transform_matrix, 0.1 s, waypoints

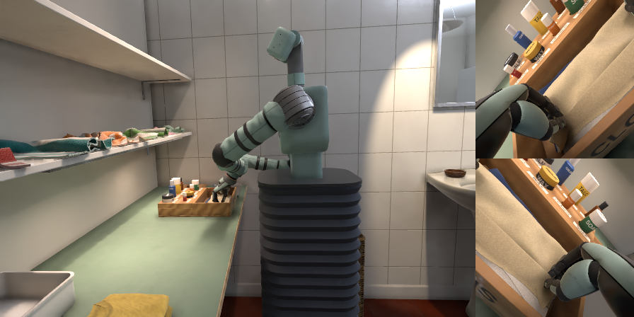R 352 -341 39, -5 0 -100, 100 2 -5, 0, tips 13 37 102, 16 48 105, 3 47 104. L 346 -153 41, -5 0 -100, -100 -1 5, 0, tips 13 -39 102, 17 -48 105, 3 -45 104. Base. Camera 118 1171 438, 11 -99 -14, -99 -10 -4
right matrix: -0.015 0.999 -0.050 0.352 1.000 0.016 0.003 -0.341 0.004 -0.049 -0.999 0.039; gripper: 0.000; thumb: 0.013 0.037 0.102; index: 0.016 0.048 0.105; middle: 0.003 0.047 0.104
left matrix: 0.008 -0.999 -0.051 0.346 -1.000 -0.008 0.001 -0.153 -0.001 0.051 -0.999 0.041; gripper: 0.000; thumb: 0.013 -0.039 0.102; index: 0.017 -0.048 0.105; middle: 0.003 -0.045 0.104
base: 0.000 0.000 0.000

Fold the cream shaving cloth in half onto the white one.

right matrix: -0.016 0.999 -0.046 0.352 1.000 0.016 0.002 -0.341 0.003 -0.046 -0.999 0.039; thumb: 0.017 0.062 0.087; index: 0.017 0.028 0.095; middle: 0.004 0.038 0.100
left matrix: 0.008 -1.000 -0.028 0.347 -1.000 -0.008 -0.002 -0.152 0.002 0.028 -1.000 0.040; thumb: 0.017 -0.063 0.088; index: 0.016 -0.029 0.095; middle: 0.004 -0.037 0.100
base: 0.000 -0.001 0.000
